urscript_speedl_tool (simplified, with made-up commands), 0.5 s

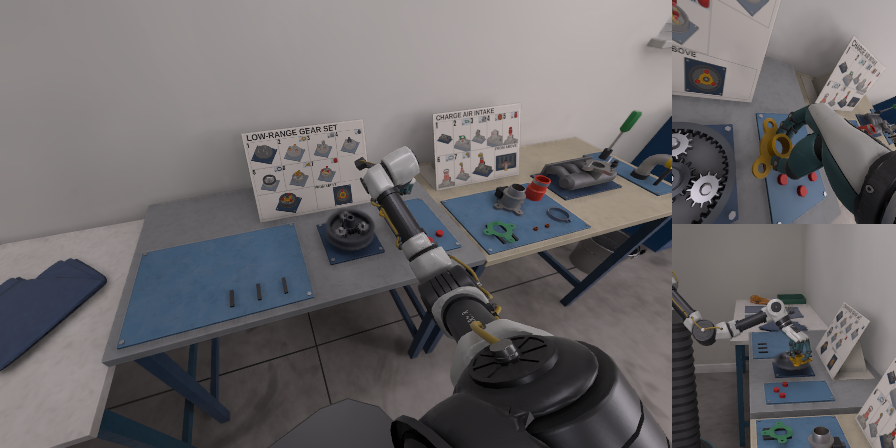R 173 534 657, 0 100 1, 33 -1 94, 32, tips 15 22 124, 24 68 126, 6 70 124, -10 43 56, -22 42 51. Base. Head -33 43. Camera 640, 0 69 72, 100 0 0

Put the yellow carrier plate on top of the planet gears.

speedl(in_tool([0.152, -0.139, -0.045, -0.01, 0.01, 0.21]), a=5)
rq_move(211)
set_thumb([0.000, 0.000, 0.000])
set_index([0.000, 0.000, 0.000])
set_middle([0.000, 0.000, 0.000])
set_ring([0.000, 0.000, 0.000])
set_little([0.000, 0.000, 0.000])
set_base([0.000, 0.000, 0.000])
set_head([0.00, 0.00])
